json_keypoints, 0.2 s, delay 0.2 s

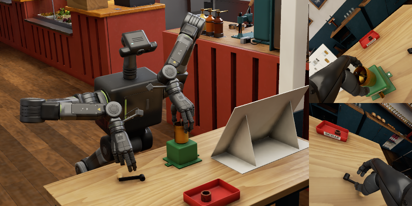R 433 -236 905, 6 14 -99, 93 -38 0, 25, tips 15 27 124, 24 67 125, 6 67 125, -10 40 66, -21 39 60. L 413 21 993, 0 0 -100, -100 -2 0, 68, tips 15 -5 125, 24 -88 126, 6 -89 126, -10 -40 66, -22 -39 60. Base. Camera 1903 -1038 1736, -80 50 -33, 55 84 -6
{"right": {"points": [426.1, -253.7, 1023.6, 412.3, -227.9, 905.1, 453.9, -244.9, 905.0], "thumb": [15.1, 27.2, 124.2], "index": [23.7, 67.1, 125.0], "middle": [6.5, 67.2, 125.1], "ring": [-9.7, 40.0, 65.9], "little": [-21.2, 39.3, 59.5]}, "left": {"points": [412.6, 20.4, 1113.0, 368.7, 19.9, 992.9, 457.0, 21.5, 993.1], "thumb": [14.8, -5.1, 124.7], "index": [23.8, -88.3, 125.9], "middle": [5.8, -88.5, 125.8], "ring": [-10.1, -40.3, 66.4], "little": [-21.7, -39.2, 59.7]}, "base": [0.0, 0.0, 0.000]}

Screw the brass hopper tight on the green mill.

{"right": {"points": [426.5, -254.6, 1023.3, 412.6, -228.7, 904.8, 454.2, -245.7, 904.8], "thumb": [14.9, 27.2, 124.2], "index": [23.7, 67.2, 124.9], "middle": [6.5, 67.2, 125.0], "ring": [-9.7, 40.1, 65.6], "little": [-20.9, 39.3, 59.5]}, "left": {"points": [413.4, 19.8, 1113.0, 386.7, -15.8, 993.1, 439.5, 55.0, 992.9], "index": [23.8, -88.2, 125.8], "middle": [5.7, -88.3, 125.9], "little": [-21.5, -39.2, 59.8]}}
